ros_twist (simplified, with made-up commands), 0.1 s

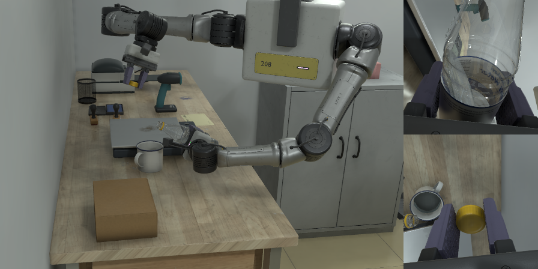R 442 -377 303, 40 -15 -91, 56 -75 36, 30. L 288 -252 96, -82 -58 -1, -26 36 90, 56. Base. Camera 1784 320 707, -88 -31 -35, -35 94 3

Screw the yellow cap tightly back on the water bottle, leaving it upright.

right_twist: {linear: {x: 0.000, y: 0.000, z: 0.000}, angular: {x: 0.00, y: 0.00, z: 0.00}}
right_gripper: {position: 0.024}
left_twist: {linear: {x: 0.000, y: 0.000, z: 0.000}, angular: {x: 0.00, y: 0.00, z: 0.00}}
left_gripper: {position: 0.054}
cmd_vel: {linear: {x: 0.000, y: 0.000}, angular: {z: 0.00}}
